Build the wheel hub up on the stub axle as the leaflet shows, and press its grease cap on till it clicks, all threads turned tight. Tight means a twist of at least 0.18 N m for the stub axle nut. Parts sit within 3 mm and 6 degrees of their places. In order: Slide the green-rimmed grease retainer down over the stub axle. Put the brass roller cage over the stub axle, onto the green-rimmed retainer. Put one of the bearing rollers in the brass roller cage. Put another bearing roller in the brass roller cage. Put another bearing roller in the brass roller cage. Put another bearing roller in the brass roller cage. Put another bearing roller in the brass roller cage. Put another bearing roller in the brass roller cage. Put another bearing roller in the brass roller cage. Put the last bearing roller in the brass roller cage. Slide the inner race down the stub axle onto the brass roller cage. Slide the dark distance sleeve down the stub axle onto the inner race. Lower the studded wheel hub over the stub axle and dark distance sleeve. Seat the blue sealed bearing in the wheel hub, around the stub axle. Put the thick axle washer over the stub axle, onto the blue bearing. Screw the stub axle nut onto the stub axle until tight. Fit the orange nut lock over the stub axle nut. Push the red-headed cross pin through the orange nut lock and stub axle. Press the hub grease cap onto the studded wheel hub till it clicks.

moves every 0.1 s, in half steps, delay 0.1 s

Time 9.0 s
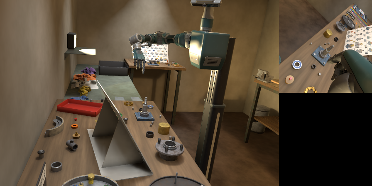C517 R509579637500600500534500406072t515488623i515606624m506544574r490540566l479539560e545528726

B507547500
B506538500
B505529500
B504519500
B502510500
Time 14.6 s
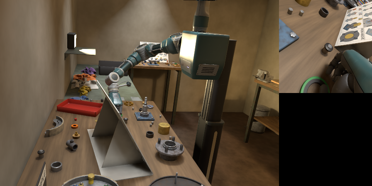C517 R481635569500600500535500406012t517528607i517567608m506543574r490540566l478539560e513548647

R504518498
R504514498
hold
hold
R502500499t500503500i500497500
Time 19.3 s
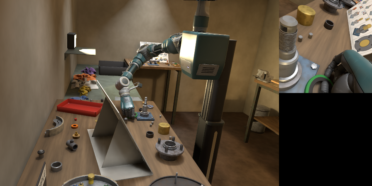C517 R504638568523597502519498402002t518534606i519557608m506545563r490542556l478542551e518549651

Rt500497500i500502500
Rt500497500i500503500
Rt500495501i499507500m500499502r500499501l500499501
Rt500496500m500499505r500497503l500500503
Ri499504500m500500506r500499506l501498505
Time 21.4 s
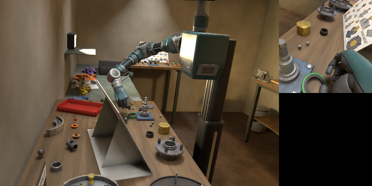C517 R498624575541591507519499402013t518527606i517567608m506543574r490540566l479539559e516545651

R502502499
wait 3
Rt500500502i500501502m500500501
Rt500494509i499509511m499501512
Rt500480517i501523517m499510532
Rt499469515i503532513m499538546
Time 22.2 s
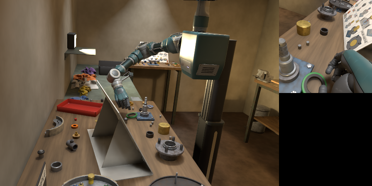C517 R498625575540591507519499402016t518525610i517570613m506543578r490540566l479539559e516545651

Rt500469506i506526504m501559535
Rt498481500i505513499m501544516
Rt498491499m501527502
Ri502501500
hold
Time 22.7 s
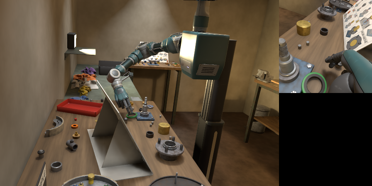C517 R498625575540591507519499402096t516488623i523604625m506601626r490540566l479539559e516545651

hold
Rt499508502i500496501m500498500
Rt499510502i500490501m500492500
Ri500494501m500489500
Rt500505500i500496500m500496500
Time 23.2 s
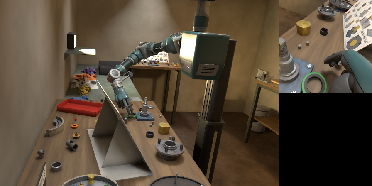C517 R498625575540591507519499402088t515496625i524597626m506600626r490540566l479539559e516545651

Ri500497500m500496500
Rt500502500m500497500
Rt500502500i500501500m500498500
Rt500507501i500498500m500497500r500501498l500500498
Rt500499500i500501500m500500499r500500501l501500500
Rt500503500i500498500m500498500r501500500
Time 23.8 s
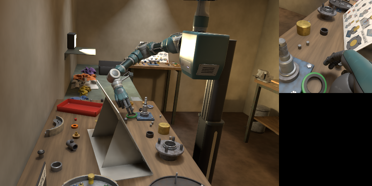C517 R498625575540591507519499402078t515501625i524595626m506594626r490540565l478539559e516545651

R504502498t500498499m500501500r500500501l500500501
R511510500t500501500i500499500m500498500e501496502
R519520503t500498500m500501500
R520524504499502503500
R518526505m500501500
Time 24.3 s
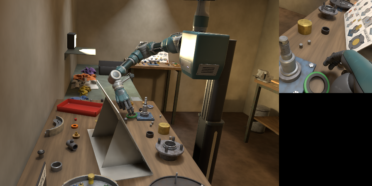C517 R500627575540591507519499402077t515501625i524593626m506593625r490540566l478539559e516545651

R512524501
R508522499
R504518498
R502514499
R502508499
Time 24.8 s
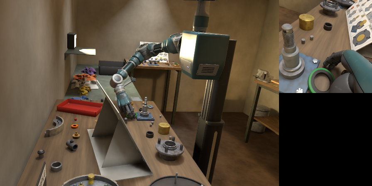C517 R502633576540592506518499402078t515501625i524593626m506594625r490540566l478539559e517547651

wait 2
Rt500501500i500499500m500497501
Rt500506500i500493500m500491501
Rt500510500i500490500m499488501
Rt500510500i500490500m499488500
Rt500499500i500501500m499499500
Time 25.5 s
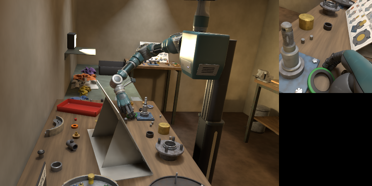C517 R501633576540592506518498402064t515507625i524586626m507587626r490540566l478539559e517548651

Rt501502500i499500500m499500500r500500499l501500499
Rt501507500i499498500m499498500r500500497l501500497
Rt501510500i500496500m499496500
Rt500508500r500500497l501500497
Rt500509499i500493499m499493499r500500497
Rl501501498
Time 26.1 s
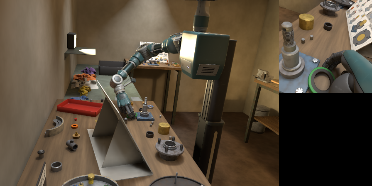C517 R502633576540592506518498402062t515509625i524586626m507587625r490540563l479539556e517548651

Rt500510499m499492499r500500497l500500498
Ri499493500l500500498
R502500499r500501497l500500498
R502486499
R503468501
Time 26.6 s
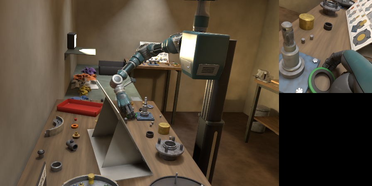C517 R502633576540592506518498402061t514509624i523585625m506585625r490540558l479539553e517548651

R504444498t502512500i500494500r500501499l500501499
R506428499501498502500
R511410500e515456524
R522400501500494504500t500512499m500495500r499501499l500501499
R541400503498490510500
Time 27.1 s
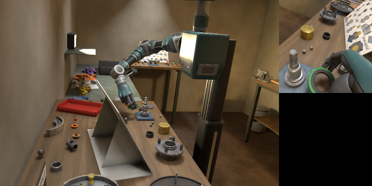C517 R503616576538592507519499402061t515508625i524585625m506584625r490542557l479541552e519541655

R558414507497486517500
R568434509496484520500
R568456509495484518500
R556478508495486513500
R544496504496490511500
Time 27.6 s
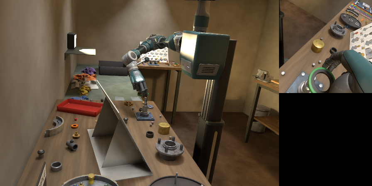C517 R517599578523597507532499405061t515509624i524585625m506585625r490542556l478541551e532531664

R524502500
hold
hold
R503516497499500503500
R506532495496500506500
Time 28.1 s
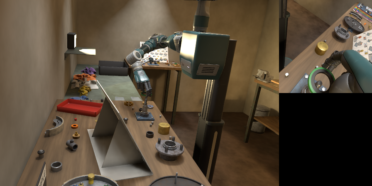C517 R520599579520598506535499406061t515509624i524585625m506585625r490542556l478541551e536530666

R507548497
R504556498
R501558497
R501554497
R501550497
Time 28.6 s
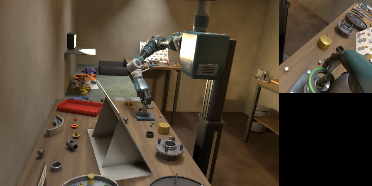C517 R521612578517598505535498406061t515509624i524585625m506585625r490542556l478541551e534533665

R502544499
R502536499
R502530499e491506495
R501526497e489502496
R501518497
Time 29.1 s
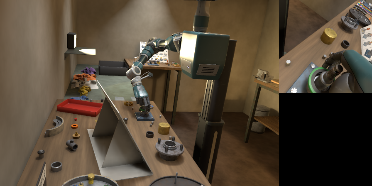C517 R521623579517598505535498406061t515509624i524585625m506585625r490542556l478541551e531537663

R504510498
hold
hold
hold
hold
R501502497498500501500i499494500m501494499r500501499
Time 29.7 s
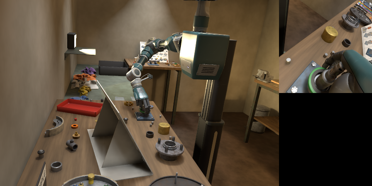C517 R521625579517598505535498406061t515509624i524585625m506585625r490542556l478541551e530538662

R501506497
R501508497
R502508499t500509500i499495500m500496499
R504506498t500503500i500498500m500499500
Rt500499500i500501500m500501500
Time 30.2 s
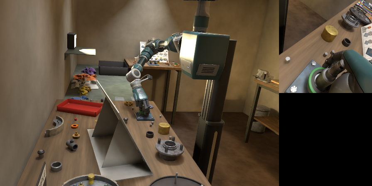C517 R520626578517598504535498406061t515508624i523585625m507585625r490543556l478541551e529538662

Rt500499500i500502500m500501500
Rt500499500i500502500m500502500
Rt500498500i500503500m500503500
Rt500495500i500506500m500506500r500499502l500499501
Rt500495500
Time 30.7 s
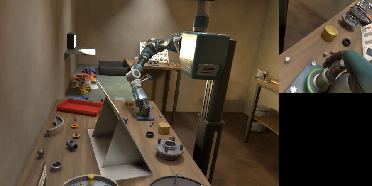C517 R520626578517598504535498406068t515505624i524588625m507588625r490543556l478541551e529539661

Rm499503500r500499505l501498505
Rr500499504l501499504
Rr500497504
Rr500499505l500501503
Rl500500503
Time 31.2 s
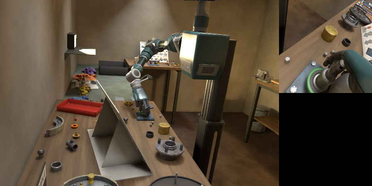C517 R520626578517598504535498406076t515501624i523592625m506592625r490540562l478539556e529539661

Rr500501503l500500502
Rl500500501
R504498500t500499500i500501500m500501500l501500501
R504478500
R504450500m500501500
R504420498499500503500
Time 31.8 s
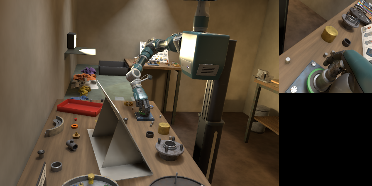C517 R521625578517598504535498406077t515500624i524593625m506593625r490540566l479540559e530538662

R500404500
R486402513499494503500
R467414530499486503500
R444454551499478503500
R425500567498474505500
